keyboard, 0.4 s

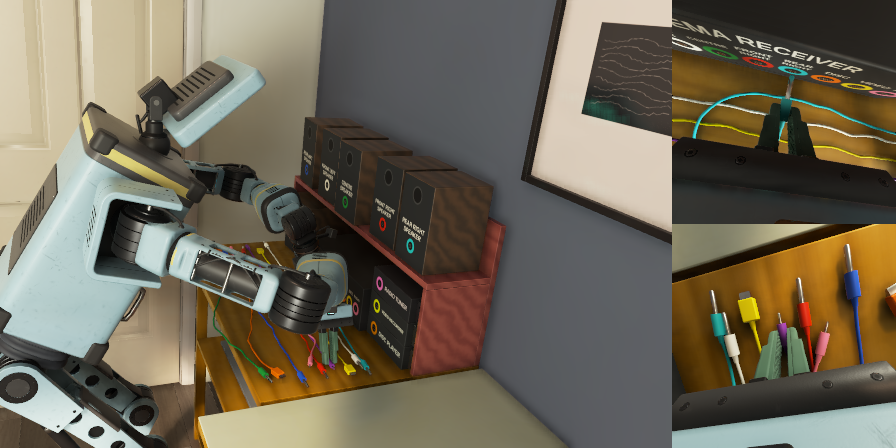R 57 762 1241, 15 93 -33, -92 1 -38, 9. L 25 718 1518, 34 93 15, 40 0 -91, 11. Base. Camera 1537, 3 33 94, 100 -9 0

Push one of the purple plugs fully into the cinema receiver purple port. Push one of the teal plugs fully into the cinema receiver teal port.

R> x9 L> d14 w7 x6
